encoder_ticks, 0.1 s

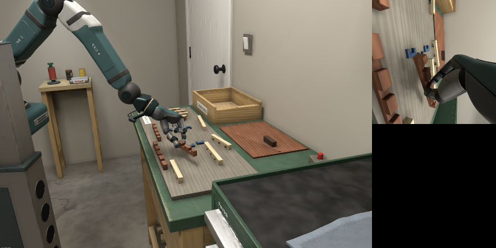R joints 97 39 112 -24 -52, -35 -608 67, -53 -36 -77, 53 -85 3, 3, tips 15 33 124, 16 57 125, 6 45 63. Torso joints 662. Base. Camera -978 -628 465, 94 0 -34, -1 -100 -4
3154,2491,3321,1774,1452,3,15,33,124,16,57,125,6,45,63,662,0,0,2048

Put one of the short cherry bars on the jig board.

3155,2491,3321,1774,1452,0,16,42,122,17,49,122,6,45,63,662,0,0,2054
